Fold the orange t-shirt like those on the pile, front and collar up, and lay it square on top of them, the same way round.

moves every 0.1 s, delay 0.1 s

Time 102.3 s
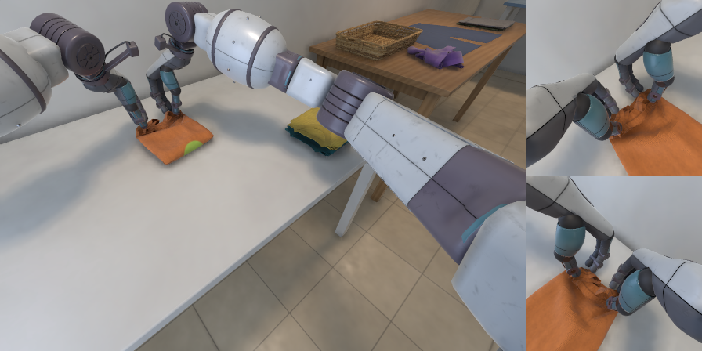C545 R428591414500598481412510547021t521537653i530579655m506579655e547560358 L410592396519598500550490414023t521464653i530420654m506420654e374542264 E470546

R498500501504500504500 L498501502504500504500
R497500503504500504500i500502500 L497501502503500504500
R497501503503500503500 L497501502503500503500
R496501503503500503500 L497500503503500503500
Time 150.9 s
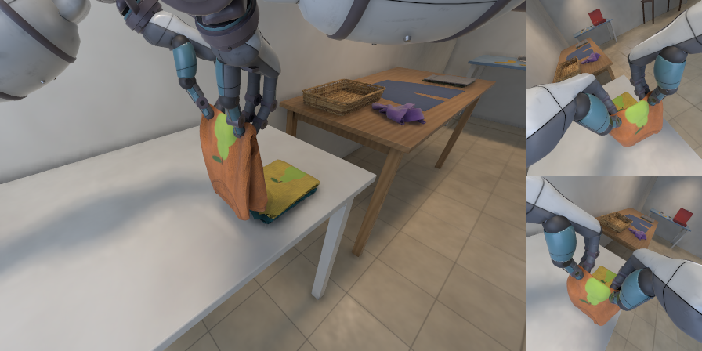C535 R492540346484598512560500580002t519549652i527571655m506572655e598494306 L475541363512598483418500443001t524452653i525429655m507431653e364540302 E506536

R503512505 L504512504
R505511506499500501500 L505510505
R506510506 L506509507499500501500
R508508507498500502500 L508508508498500502500
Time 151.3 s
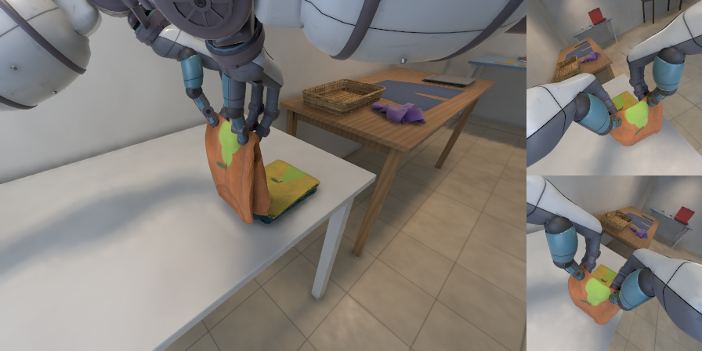C535 R493546348483598512560501580002t519549652i527571655m506572655e600498307 L477546365512598483418500442001t524452653i525429655m507431653e365542302 E506536

R510508509498499502500e513508497 L510508509498500503500t501474489i504520492m500507497
R511507510498499502500e514507496 L510507510498500503500
R510507509498500502500e512508497 L510507510498500502500t499480492i502516494m500505498
R509508509498500503500t506530487i502478491m500488495e513510497 L509507509498500502500t497486495i500512496m500504499
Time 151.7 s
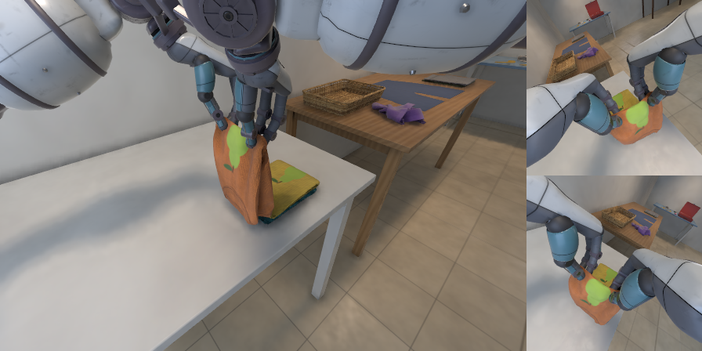C535 R496549351481598509559504580002t519549652i527571655m506572655e604501306 L480549368509598480418495443002t526452653i530429655m506431654e369543307 E506536

R509508509498500503500t505524491i502483493m500490496 L508508509498500502500i499512496
R510508509498500502500t504517494i502487495m501493497 L509508509498500503500t497485495m500504498
R509508508498500503500t504515495i502488496 L509508509498499503500
R508509508497500503500m501493497 L509507508498500503500
